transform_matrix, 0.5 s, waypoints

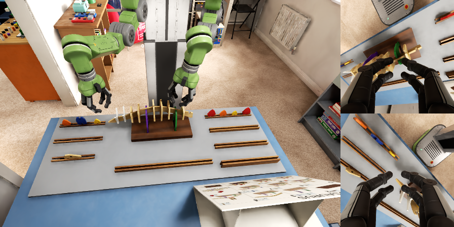R 430 -330 158, 0 3 -100, -72 70 2, 18, tips 18 -17 147, 18 17 146, -18 17 146, -18 -17 146. L 456 0 195, 0 -19 -98, 44 88 -16, 17, tips 18 17 147, 18 -16 147, -18 -17 146, -18 17 146. Base. Camera 987 -115 698, -67 10 -74, 11 99 4
right matrix: -0.697 -0.717 -0.002 0.430 -0.717 0.697 0.031 -0.330 -0.021 0.023 -1.000 0.158; gripper: 0.018; thumb: 0.018 -0.017 0.147; index: 0.018 0.017 0.146; middle: -0.018 0.017 0.146; ring: -0.018 -0.017 0.146
left matrix: -0.897 0.442 0.003 0.456 0.434 0.882 -0.186 0.000 -0.085 -0.165 -0.983 0.195; gripper: 0.017; thumb: 0.018 0.017 0.147; index: 0.018 -0.016 0.147; middle: -0.018 -0.017 0.146; ring: -0.018 0.017 0.146
base: 0.000 0.000 0.000

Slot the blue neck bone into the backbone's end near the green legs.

right matrix: -0.191 -0.982 0.001 0.411 -0.982 0.191 0.002 -0.400 -0.002 0.000 -1.000 0.118; thumb: 0.018 -0.016 0.146
left matrix: -0.544 0.839 0.005 0.455 0.775 0.505 -0.380 0.047 -0.322 -0.203 -0.925 0.171; thumb: 0.018 0.016 0.146; index: 0.018 -0.016 0.146; ring: -0.018 0.016 0.146
